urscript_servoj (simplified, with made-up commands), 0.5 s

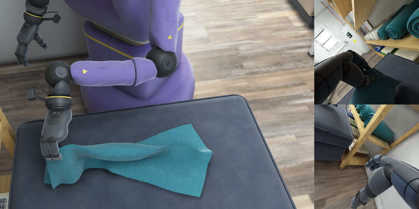R joints 6 16 -35 133 -19 -81 37, 422 -131 517, 0 0 -100, 100 0 0, 83, tips 17 -11 104, 26 92 107, 7 92 107. L joints 51 23 -33 96 -18 -85 66, 701 293 602, 26 21 -94, -75 -57 -34, 0, tips 18 -28 105, 26 -44 107, 7 -44 107. Torso joints 76. Camera 923 760 1341, -53 -36 -77, -57 82 0
right: servoj([0.1083, 0.2819, -0.6168, 2.3127, -0.3393, -1.4055, 0.6500])
right: rq_move(0)
right: set_thumb([0.017, -0.011, 0.104])
right: set_index([0.026, 0.092, 0.107])
right: set_middle([0.007, 0.092, 0.107])
left: servoj([0.8869, 0.3984, -0.5824, 1.6730, -0.3162, -1.4844, 1.1469])
left: rq_move(254)
left: set_thumb([0.018, -0.028, 0.105])
left: set_index([0.026, -0.044, 0.107])
left: set_middle([0.007, -0.044, 0.107])
set_torso([0.076])

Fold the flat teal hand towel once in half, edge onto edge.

left: servoj([0.7865, 0.2774, -0.6716, 1.7120, -0.5131, -1.6116, 1.2707])
left: rq_move(255)
left: set_thumb([0.019, -0.046, 0.099])
left: set_index([0.026, -0.031, 0.100])
left: set_middle([0.007, -0.035, 0.103])
